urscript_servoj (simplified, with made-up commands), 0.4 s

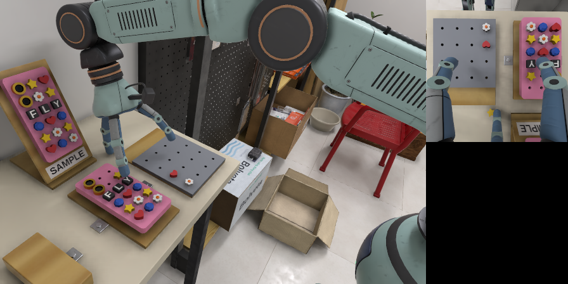R joints -28 65 37 2 96 -49, 498 298 51, -41 -12 -90, 17 96 -20, 142, tips 0 -82 147, 71 41 147, -71 41 147. Torso joints 277. Base. Camera 71 549 464, 52 -60 -60, -67 -73 15
servoj([-0.4852, 1.1326, 0.6480, 0.0302, 1.6743, -0.8589])
rq_move(0)
set_thumb([0.000, -0.082, 0.147])
set_index([0.071, 0.041, 0.147])
set_middle([-0.071, 0.041, 0.147])
set_torso([0.277])
set_base([0.000, 0.000, 0.0000])

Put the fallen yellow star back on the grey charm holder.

servoj([-0.4634, 1.1588, 0.5931, 0.0232, 1.7032, -0.8788])
set_thumb([0.000, -0.081, 0.147])
set_middle([-0.072, 0.042, 0.146])
set_base([0.000, 0.000, 0.0001])
